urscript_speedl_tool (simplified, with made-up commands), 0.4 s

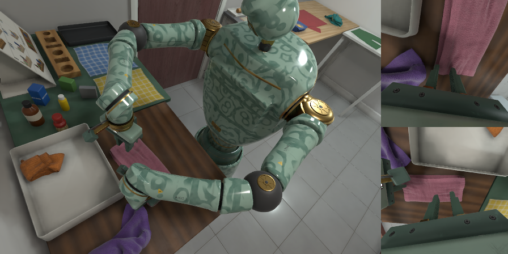R -91 568 341, 2 100 4, -85 0 53, 26. L 15 680 224, 18 97 17, 72 -25 64, 26. Base. Camera 716, 17 78 61, 98 -21 0

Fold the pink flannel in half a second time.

right: speedl(in_tool([0.000, 0.000, 0.000, 0.00, 0.00, 0.00]), a=5)
right: rq_move(194)
left: speedl(in_tool([0.000, 0.038, -0.090, 0.21, 0.05, -0.47]), a=5)
left: rq_move(194)
set_base([0.000, 0.000, 0.000])
